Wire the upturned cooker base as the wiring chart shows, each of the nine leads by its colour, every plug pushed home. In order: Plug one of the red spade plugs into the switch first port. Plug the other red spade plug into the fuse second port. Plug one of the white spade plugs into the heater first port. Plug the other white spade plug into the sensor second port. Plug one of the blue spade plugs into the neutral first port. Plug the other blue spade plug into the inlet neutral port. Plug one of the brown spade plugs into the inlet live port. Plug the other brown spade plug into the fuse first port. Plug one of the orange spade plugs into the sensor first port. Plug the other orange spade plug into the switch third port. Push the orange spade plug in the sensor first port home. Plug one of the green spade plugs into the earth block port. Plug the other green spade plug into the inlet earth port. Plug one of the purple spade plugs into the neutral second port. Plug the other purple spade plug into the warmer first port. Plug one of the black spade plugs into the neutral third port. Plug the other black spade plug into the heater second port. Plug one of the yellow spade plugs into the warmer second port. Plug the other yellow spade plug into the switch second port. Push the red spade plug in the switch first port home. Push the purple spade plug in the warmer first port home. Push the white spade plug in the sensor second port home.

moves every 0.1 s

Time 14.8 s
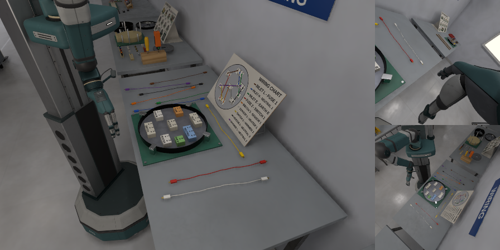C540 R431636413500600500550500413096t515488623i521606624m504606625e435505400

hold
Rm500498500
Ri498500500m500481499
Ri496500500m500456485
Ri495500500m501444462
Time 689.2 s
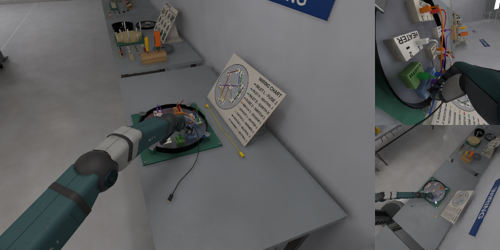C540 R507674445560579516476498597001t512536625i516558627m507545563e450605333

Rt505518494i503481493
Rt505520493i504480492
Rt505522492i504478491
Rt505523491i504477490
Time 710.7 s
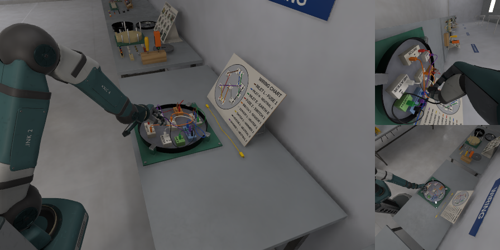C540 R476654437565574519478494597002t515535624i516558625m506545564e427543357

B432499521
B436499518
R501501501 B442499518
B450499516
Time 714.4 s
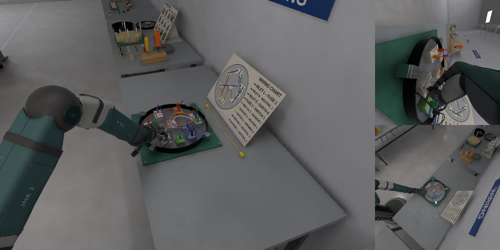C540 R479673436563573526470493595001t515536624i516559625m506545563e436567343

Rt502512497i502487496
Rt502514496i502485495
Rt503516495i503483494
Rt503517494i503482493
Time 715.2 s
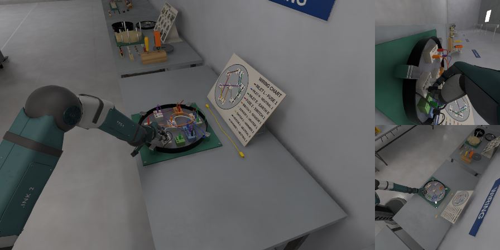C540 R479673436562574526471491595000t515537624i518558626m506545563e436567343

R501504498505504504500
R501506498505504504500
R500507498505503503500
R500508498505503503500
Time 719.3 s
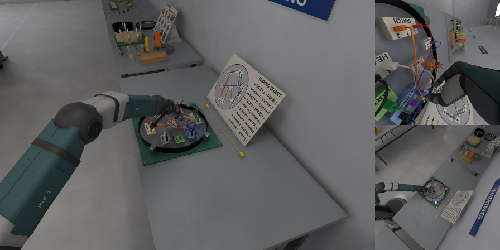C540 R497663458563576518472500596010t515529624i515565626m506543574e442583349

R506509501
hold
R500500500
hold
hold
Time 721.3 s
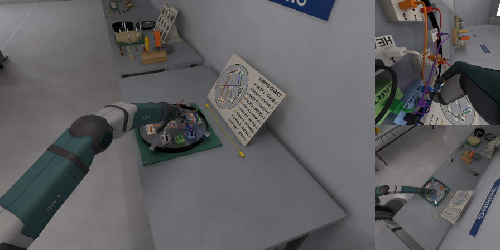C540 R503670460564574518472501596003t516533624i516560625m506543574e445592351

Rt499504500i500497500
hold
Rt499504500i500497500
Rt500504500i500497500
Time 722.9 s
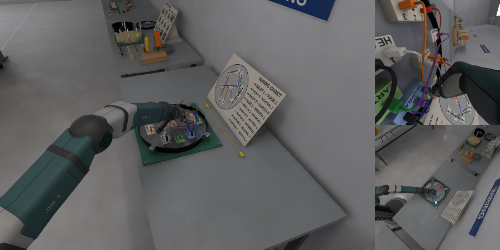C540 R503670460564574518472500596000t516541626i517553626m506543571e445592351

R500501500m500500497
Rm500500497
Rm500500497
Rm500500497
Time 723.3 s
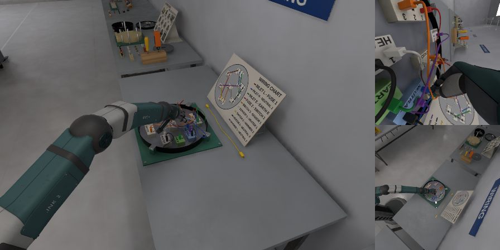C540 R503670460564574518472500596000t516542625i519552626m506543568e445592351

Rm500500497
R500503500m500500497
R501506499
R501507498m500501498
R501508497
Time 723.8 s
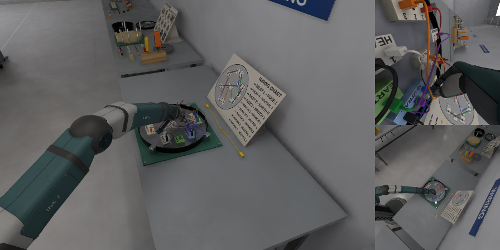C540 R503670460565574519472500596000t516543625i519552626m506544564e445592351

R501508497
R501509497m500501499
R500509497
hold
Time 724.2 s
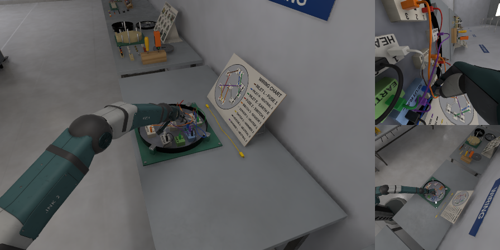C540 R503671459565574519472500596000t515543625i519552626m506545563e445592351

hold
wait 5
R501506499t501513495i500487495m500500501
R501504500t501504498i499495498m500499504
R501502500t500491499i498506499m500498508
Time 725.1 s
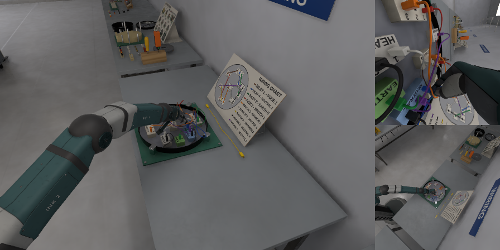C540 R503671459565574518472500596000t514542625i518552626m506544565e445592351

Rt501487500i498512500m500499507
R501501500500500500500t502486499i498513499m500500506
R500500500t502489500i498510500m500500502
R500498500t500496500i499504500m500500502
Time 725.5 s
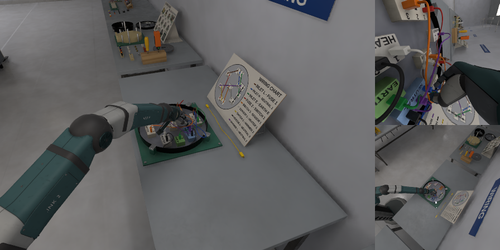C540 R503671459565574518472500596011t516528624i515565625m506544572e445592351

R499497500t499500500i499500500m500500502
R496495500i500499500
R491491498500500501500t500501500
R482481494500499501500m500500501
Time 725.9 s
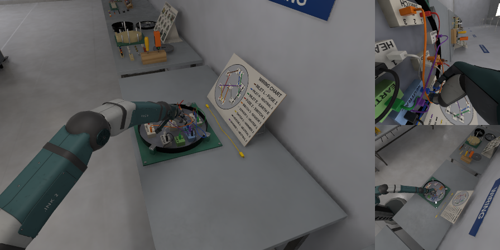C540 R501668459564575519472500596010t515529624i515565625m506544574e444589351

R475473489501498501500
R471474474
R471481458
R473486447499499500500
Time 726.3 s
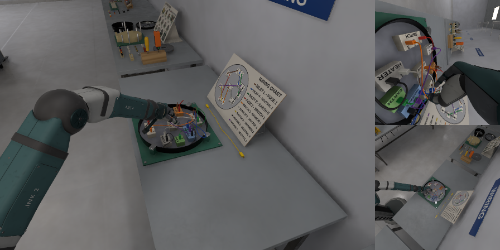C540 R489659446563575521470498595010t515529624i515565625m506543574e438570344

R474490442
R474492441
R475493442498500500500
R480494452
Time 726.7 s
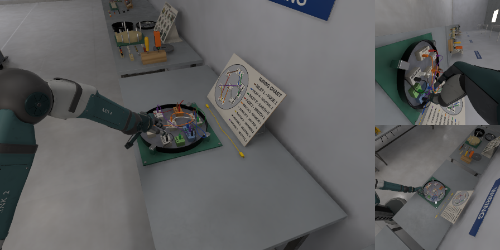C540 R478655423563574521469499595010t515529624i515565625m506543574e432552330

R486496465
R494499481
hold
hold
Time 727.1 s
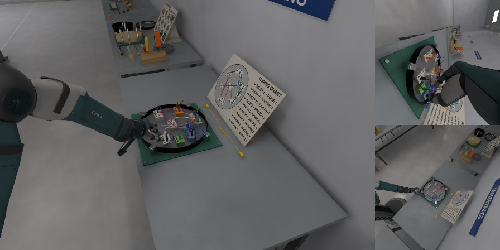C540 R475654416563575521469500595010t515529624i515565625m506543574e430547325

hold
R500500500
R500500500500500500500
B502500499
B510500495
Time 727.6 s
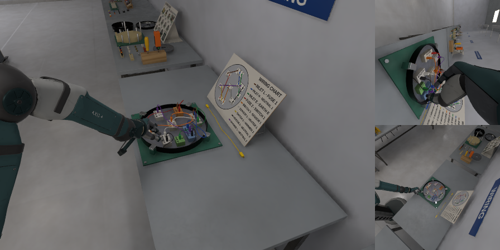C540 R475654417563575520469500595010t515529624i515564625m506543574e430547325

B522500490
B534500485
B545499480
R501500500 B554499476
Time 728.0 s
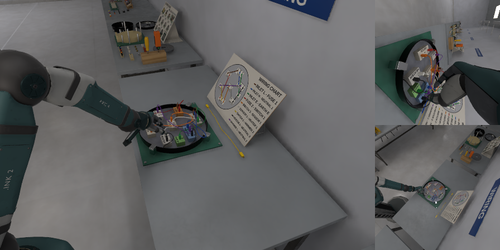C540 R480654428564575518473500596010t515529624i515564625m506543574e430547337

B561498474
B566498473
B569498472
B570498473
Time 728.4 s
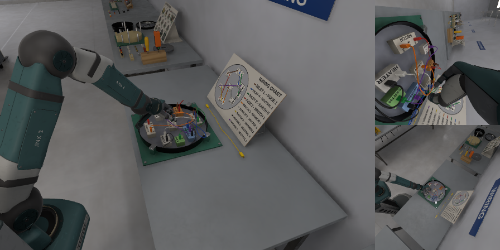C540 R489654450565575512481500598010t515529624i515565625m506543574e432547361

B569498472
B565498474
B559498476
B552499480
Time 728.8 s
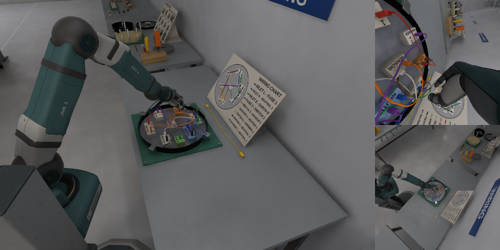C540 R500654469566575507489500599010t515529624i515564625m506543574e437547386

B542499484
R499499499 B532499488
B520499492
hold
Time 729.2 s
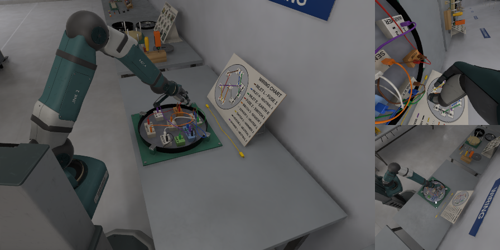C540 R505654478566575505492500600010t515529624i515565625m506543574e439547399

hold
hold
hold
hold
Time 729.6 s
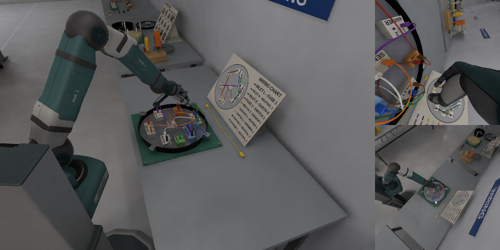C540 R504654478566575505491500600010t515529624i515565625m506543574e439547399

hold
R500501500
R500507502
R501514503501501501500
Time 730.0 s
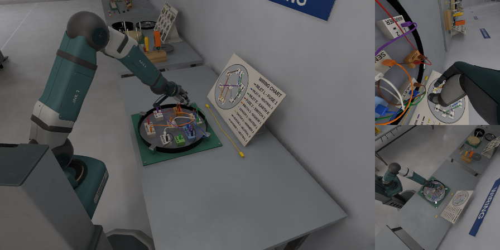C540 R504656478566575506492500600010t515529624i515565625m506543574e440547400

R506520502501502501500
R511523500501502500500
R511520499
R509514499500501499500
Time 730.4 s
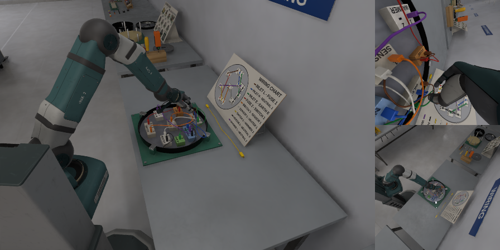C540 R508664478566575505494499600010t515529624i515565625m506543574e444553404

R505507499
hold
hold
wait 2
R502502501t500502500i500499500
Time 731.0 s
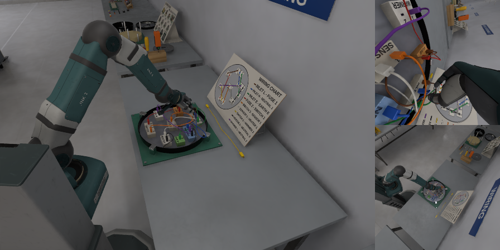C540 R509665478566575504494499600010t515529624i515565625m506543574e445554405

R504505501t501506499i501495499m500500498
R506509501t500502500i500499500m499500500
R508510501499501500500t500506499i500495499m500500499
R507509501t499500500i499500500m500500501
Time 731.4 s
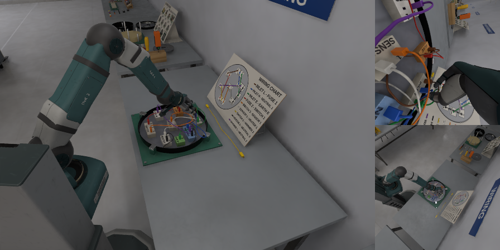C540 R511668479566575504495500600005t515533624i516562625m506543573e447557406

R506507500t499497501i499501501
R503504500t500495501
Rt500496501
Ri500501500
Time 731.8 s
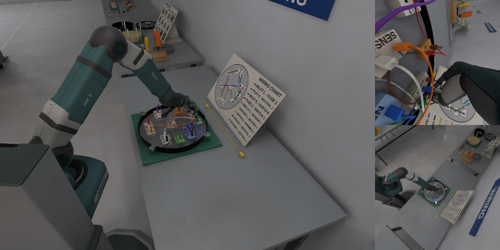C540 R513670479566575503495500600008t515530625i515563626m506543574e448558407

Rt501500500
Rt500501500
Rt500507500i500495500
Rt500506500
Rt500506500i501494500
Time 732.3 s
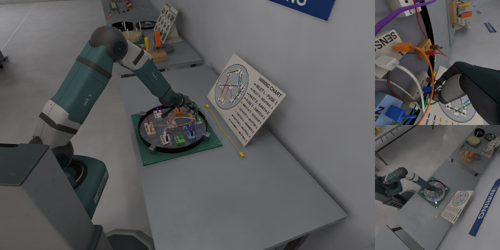C540 R513670479566575503495500600003t515534625i516560626m506544574e448558407

Rt500507500i501494500
Ri501494500
Rt500508499i501493499
Rt500510499i501492499
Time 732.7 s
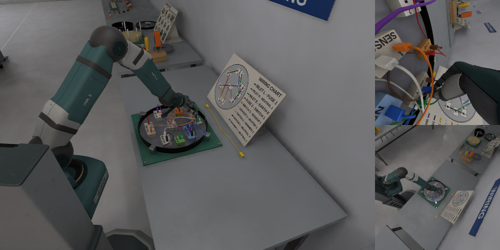C540 R513670479567575503495500600000t515536626i516557627m506544574e448558407

Rt500508498
Rt501513496i502488496m500500498
Rt502518493i503483494m500500497
Rt502519493i503483493m500500497
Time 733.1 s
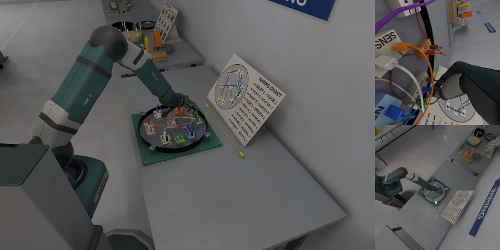C540 R513670479567575503495500600000t514540625i517553626m506544572e448558407

Rm500500497
Ri502485494m500500497
Rm500500497
Rm500500497
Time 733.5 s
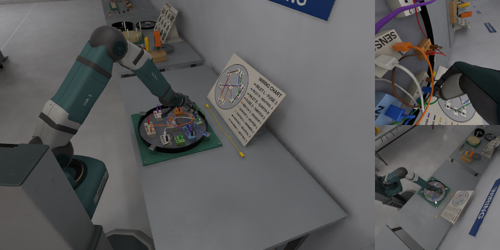C540 R513670479567575503495500600000t513540625i516553626m506544568e448558407

Rm500500497
Rm500500497
R500504501m500500497
R501506501500500499500m500500497
R501506500m500501498
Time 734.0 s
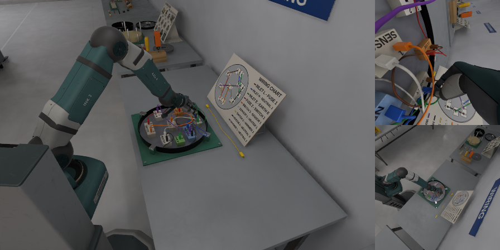C540 R513671479567574503495500600000t513540625i516553626m506544564e449559407

R501506499
R501507498m500501499
hold
R500507499
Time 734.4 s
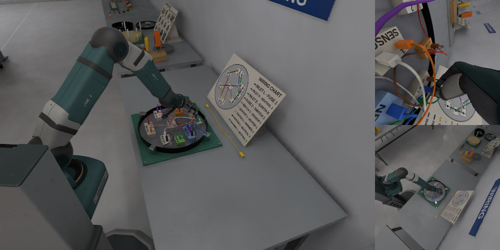C540 R513671478568574503495500600000t513541625i516553626m506545563e449559407

hold
hold
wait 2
R500504500t503513495i502488495m500500501
R500503500t503503498i501498498m500500502
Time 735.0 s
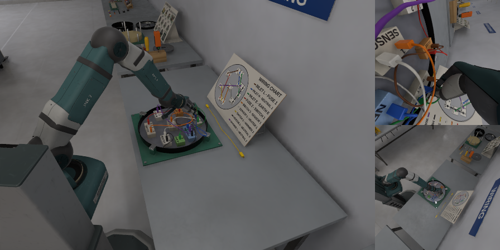C540 R513671478568574503495500600000t513541625i516553626m506545563e449559407

R500502500t502490500i499510500m500500506
R500501500t503486500i499513500m500499506
R500500501t503485500i498515500m500499505
Rt503488500i499508500m500500503
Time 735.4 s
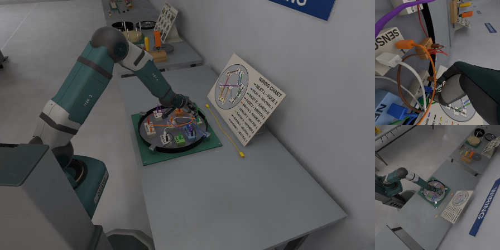C540 R513671478567574503495500600008t514531624i516563625m506544569e449559407

R500499500t502490500i499505500m500500502
R500498500i499504501m500500502
R497496500t502493501m500500502
R492492501501500501500t501501501i500499500m500499503
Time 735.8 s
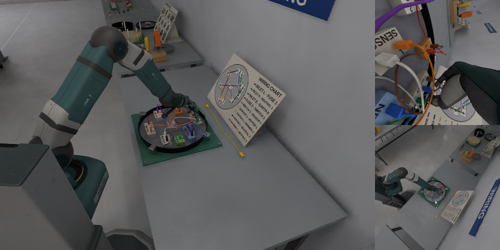C540 R513670478567574503495500600017t515524623i515567625m506544572e449558407

R484483502502499502500t500509499i501492498m500499500
R480474504503500504500t500516497i502487496m500500497
R485474507506506510500t499501500i500502500m500500501
R494478511509513516500
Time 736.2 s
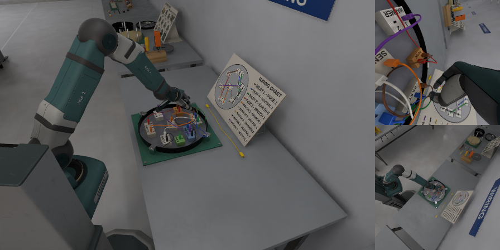C540 R506661480562578505498495600002t516534622i516559623m507544571e443552403

R504485514512519522500m500500502
R510490516514523524500m500500501
R513494516515525525500
R514495517516526525500
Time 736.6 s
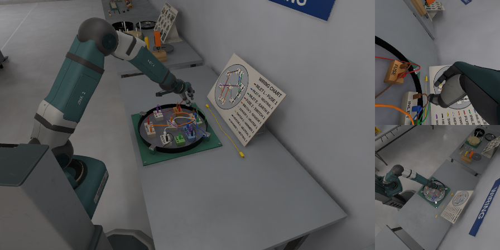C540 R508657486535593507532481593013t515527624i515567625m507543574e444553403

R515495517516526525500
R516495517515526524500
R517496517515526524500
R519496517516527523500
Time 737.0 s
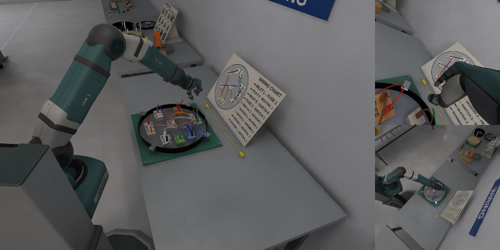C540 R514656494506598520570482569013t515527624i515567625m507543574e448557406

R521497516516527523500
R521497515515527522500
R518497512512522518500
R514498508509516512500
